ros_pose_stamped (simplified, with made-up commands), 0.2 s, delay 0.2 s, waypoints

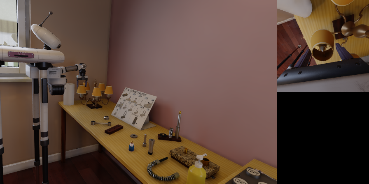R 620 438 258, 0 1 -100, 100 -6 0, 82. Base. Camera -162 -1518 637, 62 76 -19, 78 -62 9
pose: {position: {x: 0.6202, y: 0.4381, z: 0.2581}, orientation: {x: -0.729, y: -0.684, z: -0.004, w: 0.002}}
gripper: {position: 0.0824}
base: {forward: 0.0000, left: 0.0000, turn_left: 0.000}

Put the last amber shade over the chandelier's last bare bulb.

pose: {position: {x: 0.6195, y: 0.4374, z: 0.2732}, orientation: {x: -0.730, y: -0.683, z: -0.002, w: 0.004}}
gripper: {position: 0.0904}
base: {forward: -0.0001, left: 0.0001, turn_left: 0.000}
